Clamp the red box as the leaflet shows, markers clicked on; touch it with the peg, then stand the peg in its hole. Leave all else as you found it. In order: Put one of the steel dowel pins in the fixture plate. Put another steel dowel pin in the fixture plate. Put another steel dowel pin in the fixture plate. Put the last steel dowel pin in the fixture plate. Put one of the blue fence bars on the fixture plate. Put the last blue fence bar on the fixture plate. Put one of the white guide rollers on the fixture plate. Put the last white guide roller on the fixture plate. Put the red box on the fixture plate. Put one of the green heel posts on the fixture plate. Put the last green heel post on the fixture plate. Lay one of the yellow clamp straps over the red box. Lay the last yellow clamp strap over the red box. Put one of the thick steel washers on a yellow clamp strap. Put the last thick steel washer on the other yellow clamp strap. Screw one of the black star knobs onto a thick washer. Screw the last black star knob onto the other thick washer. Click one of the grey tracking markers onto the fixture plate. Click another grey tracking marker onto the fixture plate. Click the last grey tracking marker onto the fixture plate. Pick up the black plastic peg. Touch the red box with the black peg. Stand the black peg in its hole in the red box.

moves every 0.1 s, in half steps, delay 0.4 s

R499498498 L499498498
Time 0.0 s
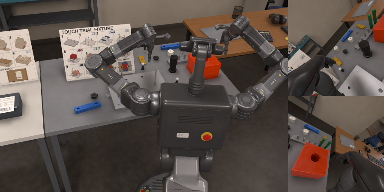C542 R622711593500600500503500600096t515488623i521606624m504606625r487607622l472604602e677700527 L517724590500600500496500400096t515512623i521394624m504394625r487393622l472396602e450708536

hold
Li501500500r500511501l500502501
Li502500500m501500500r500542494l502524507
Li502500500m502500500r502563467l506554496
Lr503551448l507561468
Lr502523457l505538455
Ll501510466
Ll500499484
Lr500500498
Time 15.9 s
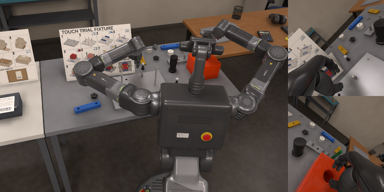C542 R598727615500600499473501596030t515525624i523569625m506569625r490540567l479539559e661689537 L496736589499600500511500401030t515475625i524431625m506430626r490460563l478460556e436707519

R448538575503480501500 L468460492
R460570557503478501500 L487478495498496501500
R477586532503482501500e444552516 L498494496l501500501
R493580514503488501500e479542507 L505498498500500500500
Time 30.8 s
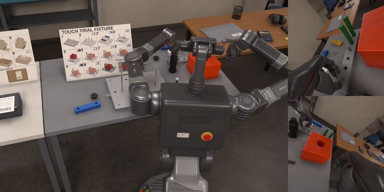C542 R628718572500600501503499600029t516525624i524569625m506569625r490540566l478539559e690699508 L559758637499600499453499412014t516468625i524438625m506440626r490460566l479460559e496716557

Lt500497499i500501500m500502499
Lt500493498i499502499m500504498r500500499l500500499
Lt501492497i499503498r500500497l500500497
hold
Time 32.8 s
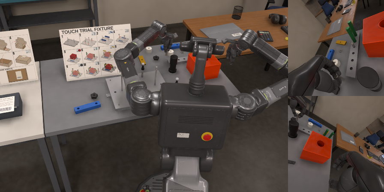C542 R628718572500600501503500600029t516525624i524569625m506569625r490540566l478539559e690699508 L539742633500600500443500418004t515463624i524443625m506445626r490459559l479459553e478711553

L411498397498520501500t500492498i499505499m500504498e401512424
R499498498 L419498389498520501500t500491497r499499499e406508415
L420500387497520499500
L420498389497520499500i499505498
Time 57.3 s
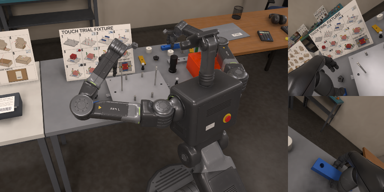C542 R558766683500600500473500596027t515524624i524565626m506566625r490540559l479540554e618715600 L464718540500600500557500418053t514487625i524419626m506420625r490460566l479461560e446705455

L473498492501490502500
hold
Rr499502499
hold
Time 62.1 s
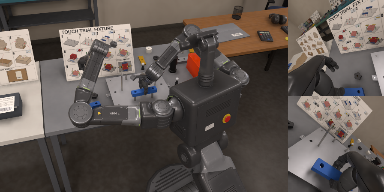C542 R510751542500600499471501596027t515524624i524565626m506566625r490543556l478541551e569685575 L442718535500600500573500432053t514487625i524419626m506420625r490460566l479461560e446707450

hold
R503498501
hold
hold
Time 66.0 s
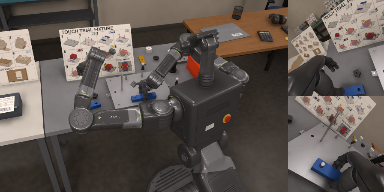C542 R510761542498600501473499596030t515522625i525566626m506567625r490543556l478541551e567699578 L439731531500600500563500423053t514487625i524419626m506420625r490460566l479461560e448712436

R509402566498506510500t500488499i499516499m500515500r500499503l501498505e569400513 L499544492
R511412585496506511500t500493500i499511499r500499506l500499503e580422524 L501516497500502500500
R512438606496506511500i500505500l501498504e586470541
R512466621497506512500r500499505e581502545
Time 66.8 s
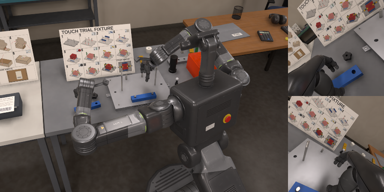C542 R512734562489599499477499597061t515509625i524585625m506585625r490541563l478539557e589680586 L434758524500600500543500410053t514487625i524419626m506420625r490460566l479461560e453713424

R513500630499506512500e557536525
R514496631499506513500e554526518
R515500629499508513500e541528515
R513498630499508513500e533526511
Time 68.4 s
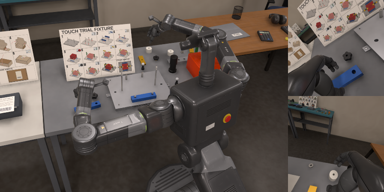C542 R520744664458591498494500600061t515509625i524585626m506585625r490540566l479539559e610707599 L434758524500600500543500410053t514487625i524419626m506420625r490460566l479461560e453713424

hold
hold
hold
hold
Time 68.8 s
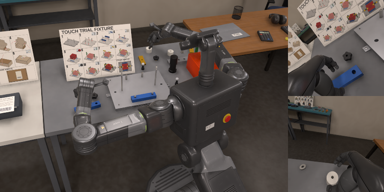C542 R521757669455589499497500600061t515509625i524585626m506585625r490540566l479539559e609712599 L434758524500600500543500410053t514487625i524419626m506420625r490460566l479461560e453713424

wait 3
L502510499t501495500i499505500m500505501
L502522499501500502500
L502530499t500495500i500506500m500505500
L502530499t500495500i500506500m500506500
L504524498t500496500i500506500m500506500
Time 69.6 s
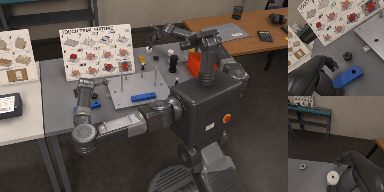C542 R520757669455589499497500600061t515509625i524585626m506585625r490540566l479539559e609712599 L434758524500600500543500410053t514487625i524419626m506420625r490460566l479461560e453713424

L504516500t500495500i500506500m500505500
Lt500495500i500506500m500506500
L502500499t500494500i500506500m500506500
Lt500497500i500507500m500506500
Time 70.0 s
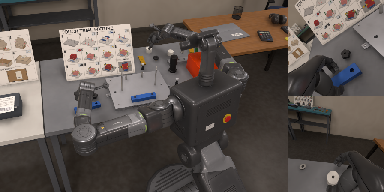C542 R520757669455589499497500600061t515509625i524585626m506585625r490540566l479539559e609712599 L434765524500600500543500410039t515481625i524427626m506427626r490460566l479461560e453714424

Lt500495499i500503499m500502499
Lt501487497i499505498m500504498r500500498l500499498
Lt502480494i499507497m500506496r500500497l501500497
Lt502480494i499509497m500508496r500500497l501500497
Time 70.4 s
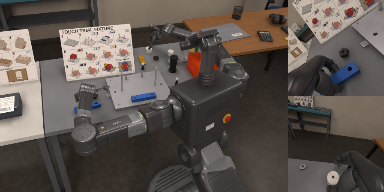C542 R520757669455589499497500600061t515509625i524585626m506585625r490540566l479539559e609712599 L434766524500600500543500410029t515477625i524433626m506433626r490460566l479461560e453714424

Lt501481495i499511498m500510497r500500497l501499497
L503496501i498511497r500500497l501499497
Lr500500497
Lr500500497l500500498
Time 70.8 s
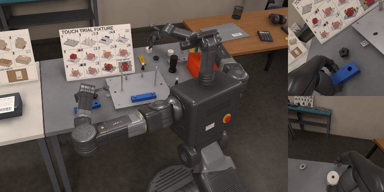C542 R520757669455589499497500600061t515509625i524585626m506585625r490540566l479539559e609712599 L434766524500600500543500410027t515475624i524433626m506433625r490460564l479461557e453714424

L502480499
L502452499t502481495r500499497l500500498
L502416499500502500500
L504390498
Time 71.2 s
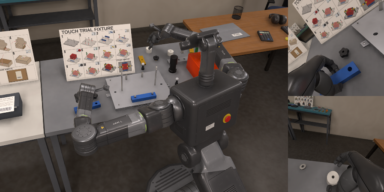C542 R520757669455589499497500600061t515509625i524585626m506585625r490540566l479539559e609712599 L434766524500600500543500410027t515476624i523434626m506434626r490460560l479460554e453714424

L505370502500504500500r500499499l500499499
L507362506500504500500e483486531
L522372521500504500500
L543386542500504500500r499499499l500499500
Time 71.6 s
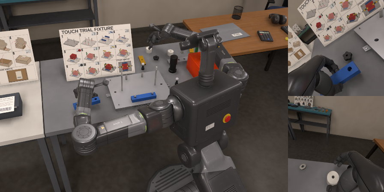C542 R520757669455589499497500600061t515509625i524585626m506585625r490540566l479539559e609712599 L434753524500600500542500409027t515476625i523434625m506434626r490459557l479460552e453713424

L568418566498506501500
L583454584
L594480594500504500500
L598492599500504500500
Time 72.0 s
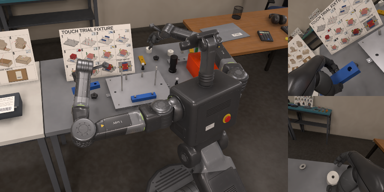C542 R520757669455589499497500600061t515509625i524585626m506585625r490540566l479539559e609712599 L438728528500600501540501408027t515476625i523434625m506434626r490458556l478459551e449710434

L598496599500504500500e496486615
L597496595500504500500e505484616
L597496595503504501500e514484616
L597498595503504501500e524486618
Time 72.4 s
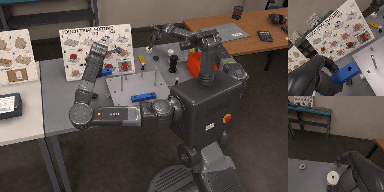C542 R520757669455589499497500600061t515509625i524585626m506585625r490540566l479539559e609712599 L456722546500600500537500407027t515476625i523434625m506434626r490458556l478458551e445708456

L595498596502504499500e534482616
L597498595500504500500
L590514589500504500500
L581544580502506499500
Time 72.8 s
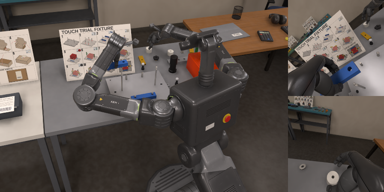C542 R520757669455589499497500600061t515509625i524585626m506585625r490540566l479539559e609712599 L474722565499600500534500406027t515476625i523434625m506434626r490458556l478458551e448705479

L557580556
R500496496 L529610526503504501500
L509614505e496560495
L498598496502502499500e493550488
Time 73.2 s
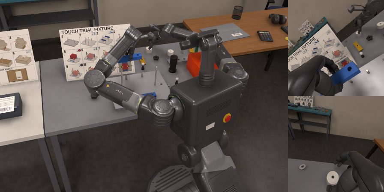C542 R521757669454589499497500600061t515509625i524585626m506585625r490540566l479539559e609712599 L493725584500600499531500405027t515476625i523434625m506434626r490458556l478458551e457703500

L498564496
L499530498500502500500
L502504499i499509498m499509496r500499500
hold
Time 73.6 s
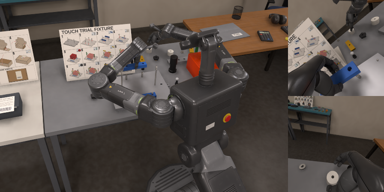C542 R520757669454589499497500600061t515509625i524585626m506585625r490540566l479539559e609712599 L496746588499600500529500404027t515476625i523434625m506434626r490458556l478458551e457714502

hold
hold
hold
L498498496
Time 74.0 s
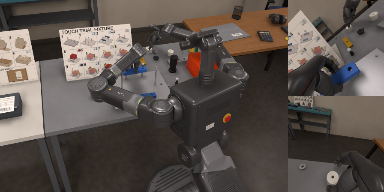C542 R521757669454589499497500600061t515509625i524585626m506585625r490540566l479539559e609712599 L496751588499600500529500404027t515476625i523434626m506434625r490457556l478458551e457716501

hold
L498496496
hold
hold
hold
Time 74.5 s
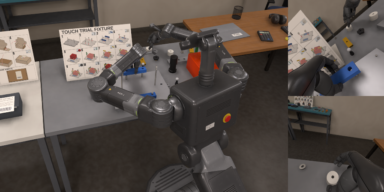C542 R521757669454589499497500600061t515509625i524585626m506585625r490540566l479539559e609712599 L496751588500600500529500404027t515476625i523434626m506434625r490457556l478458551e457717501

L502498499
L502500499501500497500
L502504499
L499508498
L501510497502500499500
L501510497
L501508497
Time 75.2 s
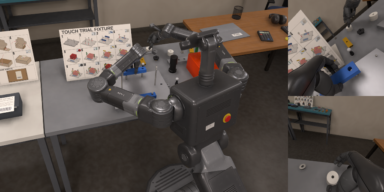C542 R521757669454589499497500600061t515509625i524585626m506585625r490540566l479539559e609712599 L496751588501600500529500404027t515476625i523434626m506434625r490457556l478458551e457717500

L499508498
L501510497
L501512497
L501510497
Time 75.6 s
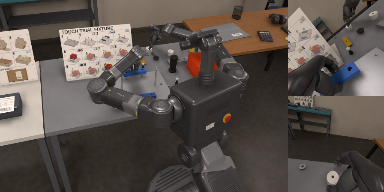C542 R521757669454589499497500600061t515509625i524585626m506585625r490540566l479539559e609712599 L496754588501600501529501404027t515476625i523434626m506434625r490457556l478458551e457719500

L499510498
L499510498
L501510497
L502508499
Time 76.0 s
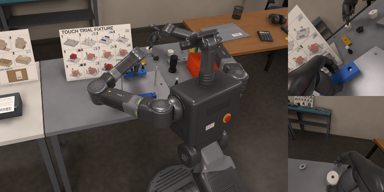C542 R521757669454589499497500600061t515509625i524585626m506585625r490540566l479539559e609712599 L496756588501600501529501404027t515476625i523434626m506434625r490457556l478458551e457720500

L502510499
L501510497
L501510497
L499508498
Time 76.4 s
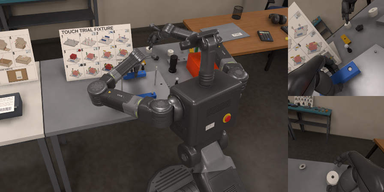C542 R521757669455589499497500600061t515509625i524585626m506585625r490540566l479539559e609712599 L496759588501600501529501404027t515476625i523434626m506434625r490457556l478458551e457721499

hold
hold
R499510498i500499500m500499500 L501496497t501483496m500508497
R499524498t500504500i500495500m500495500 Lt500492499i500504499m500504499
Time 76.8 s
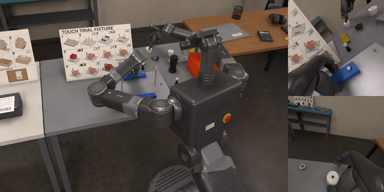C542 R521757669454589499497500600061t515509625i524585626m506585625r490540566l479539559e609712599 L496761588501600501529501404027t515476625i523434626m506434625r490457556l478458551e457723499

R498534496 Lt500501500i500499500m500499500
R499532498t500504500i500495500m500495500 L500492500
R501526497t500504500i500495500m500495500 L501470497t500501500i500498500m500498500
R501516497t500504500i500495500m500495500 L501444497500498500500t500501500i500498500m500498500e501466508
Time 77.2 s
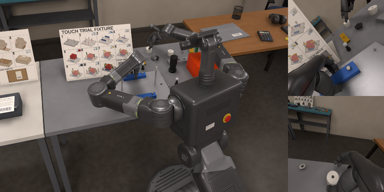C542 R520759669455589499497500600059t515509625i524583626m506583625r490540566l479539559e609713599 L496761588501600501529501404028t515476625i524434626m506434625r490457556l478458551e457723499

R501506497t500504500i500494500m500495500 L501412497500494500500t500503500i500496500m500496500
Rt500504500i500494500m500495500 L499392498500488500500t500508500i500490500m500491500r500502503l500501501
Rt500504500i500494500m500495500 L492380492500482500500t500513500i500486500m500486500r500501503l501502505
Rt500505500i500494500m500495500 L479382483498476501500t500510500i500488500m500488500r500502507l500501504
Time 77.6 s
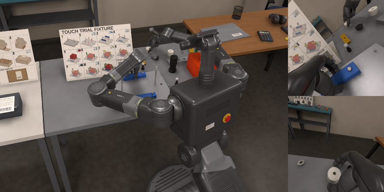C542 R520765669454589499497500600047t515515625i524577626m506576625r490540566l479539559e608716599 L496756588501600501529501404032t515478625i524432626m506432626r490457556l478458551e457720500

Rt500505500i500494500m500495500 L451404458498474501500i500493499r500501505l500501503e491444480
Rt500503499i499498499m500499499 L424438437498474501500r500500504l500500502
Rt500509499i499496499m500498499r500500499l500501499 L403464423500476500500r500500502
Rt501514497i499494498m500496498r500500497l501500497 L396478419500478500500r500500502l501500502
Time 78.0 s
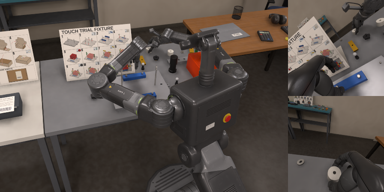C542 R520765669454589499497500600037t515518625i524570626m506571625r490540566l479539559e608716598 L494734586501600501540501408057t515489625i524418626m506418626r490459560l478460555e458708502

R501496497t501516497i499493498m500494498 L397486421498478501500
Rt501516497i499491498m500492498r500500497l501501497 L399488420498478501500r500500502l500500502e474498411
Rr500500497l501501497 L399486420498478501500
L399484420500478500500l500500501
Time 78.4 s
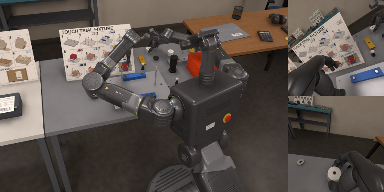C542 R520765669455589499497500600035t515520625i524569626m506570625r490540565l479539558e608717599 L477725573501600501555501416061t515491625i524415625m506416626r490459564l478460557e451704488

Rr500500497l500500498 L399486420500478500500
L399486420498478501500
Rr500501497l500500498 L398486418498478501500
L400486422498478501500
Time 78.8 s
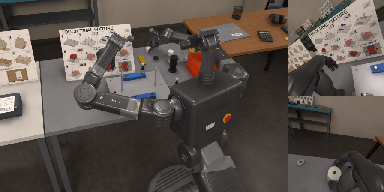C542 R520765669455589499497500600034t515520625i524569625m507570625r490540561l479540554e608716598 L456723557500600501567500426061t515491625i524415625m506416626r490459566l478460559e446705470

L400486422498478501500
Rr500501498l500501499 L405486424498478501500e504500446
L418488433501480502500e506496454
L439490450501486502500
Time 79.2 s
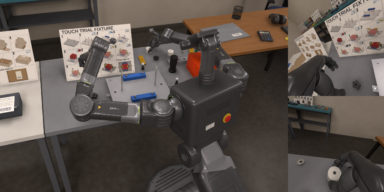C542 R520765669455589499497500600034t515520625i524569625m507570625r490541558l479540552e608716598 L435720542501600500578500437061t515491625i524415625m506416626r490459566l478460559e446706455

Rt502516497r499502499l500501500 L468492472
L491496489498498501500
hold
hold
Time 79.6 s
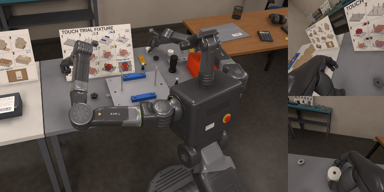C542 R520765669455589499497500600034t515520625i524569625m507570625r490542556l478541551e608716598 L418718529500600500585500448061t515491625i524415625m506416626r490459566l478460559e447706445

hold
hold
hold
R504496498 L505496502
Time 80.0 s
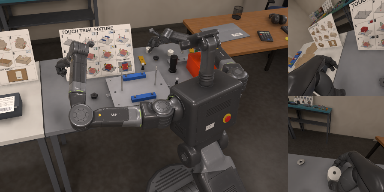C542 R520765669455589499497500600034t516520625i524569625m507569625r489543556l478542551e608716598 L417718527500600500586500448061t515491625i524415625m506416626r490459566l478460559e447706445

hold
hold
hold
R501470493500498500500
R496442482
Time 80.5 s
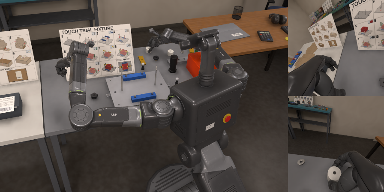C542 R520765669455589499497500600034t516520625i524569625m507569625r489543556l478542551e608716598 L417718527500600500586500448061t515491625i524415625m506416626r490459566l478460559e447706445

R486420454500492500500 L504496498
R476420421500488500500e521456504
R466420399498484501500e521454502
R466428393498484501500e509456500
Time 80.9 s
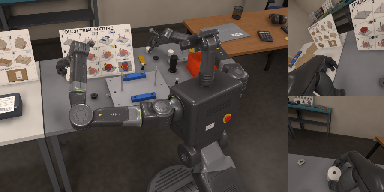C542 R520762668455589498496500600034t516520625i524569625m507569625r489543556l478542551e609714599 L417718528500600500586500448061t515491625i524415625m506416626r490459566l478460559e447706445

R462436388498482501500
R461444386500484500500
R461454382500484500500
R459460378500482500500e478474494
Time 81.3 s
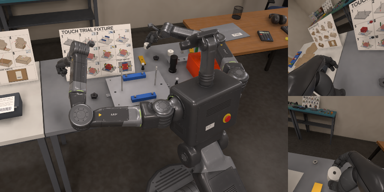C542 R514747652455589495488500599034t516520625i524569625m507569625r489543556l478542551e613705599 L417718527500600500586500448061t515491625i524415625m506416626r490459566l478460559e447706445

R459464376497482499500e473472492
R459466376497482499500e463474490
R459466376498484501500e462476488
R459466378500484500500e454476485
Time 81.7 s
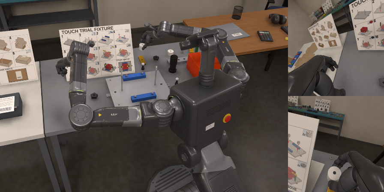C542 R506737629455589490477499597034t516520625i524569625m507569625r489543556l478542551e612700598 L417718528500600500586500448061t515491625i524415625m506416626r490459566l478460559e447706445

R459468378500484500500e448474481
R459468376500482500500e445474479
R459468378500484500500e443474475
R459468376498482501500t500516497e436474469
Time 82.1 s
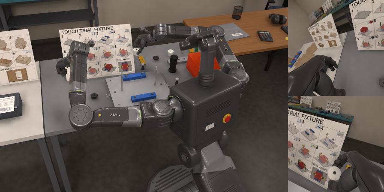C542 R497730605457589485466500594034t516520625i524569625m507569625r489543556l478542551e604695596 L417718528500600500586500448061t515491625i524415625m506416626r490459566l478460559e446706446

R459466378498484501500
R462470384498484501500
R471494410500488500500
R481514443500492500500
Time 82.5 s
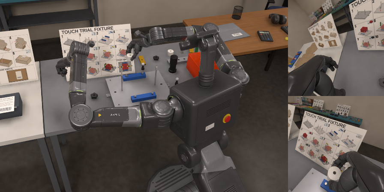C542 R488724580459589480456500590034t516520625i524569625m507569625r489543556l478542551e593689591 L417718528500600500586500448061t515491625i524415625m506416626r490459566l478460559e446706446

R493516475
R500506491
hold
hold
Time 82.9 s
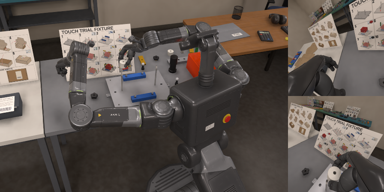C542 R480721559461589476448500585034t515520625i524569625m507570625r489543556l478542551e583687586 L417718527500600500586500448061t515491625i524415625m506416626r490459566l478460559e446706446

hold
R503498501502500499500
R503500501505500496500
R503500501505500496500
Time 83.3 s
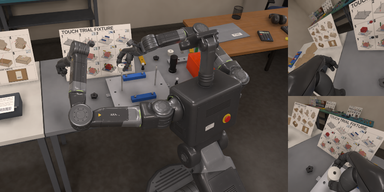C542 R480723557462589475447500585034t515520625i524569625m507570625r489543556l478542551e582688586 L417718528500600500586500448061t515491625i524415625m506416626r490459566l478460559e446706446

R502500499
R503502501502500499500
R503506501
R504508500
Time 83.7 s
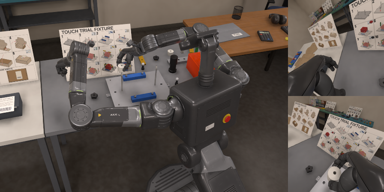C542 R480724557463590477447500585034t515520625i524569625m507570625r489543556l478542551e581687585 L417718528500600500586500448061t515491625i524415625m506416626r490459566l478460559e446706446

R504510498t502516497m499493498
R504510498
R502510499
R502506499
